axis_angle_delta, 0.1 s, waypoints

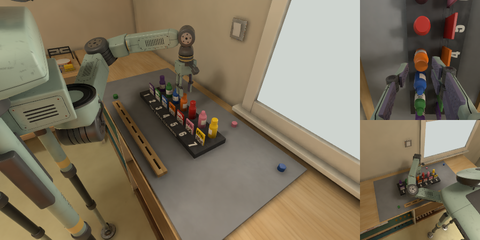R 689 131 155, 0 0 -100, -100 -1 0, 44. Base. Camera 244 -501 606, 43 64 -64, 84 -54 2

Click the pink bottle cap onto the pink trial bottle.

position: 1.7 -2.2 2.1; rotation: 0.49 0.19 -0.85 0.6; gripper: 4.6
base: 0.0 0.0 0.0
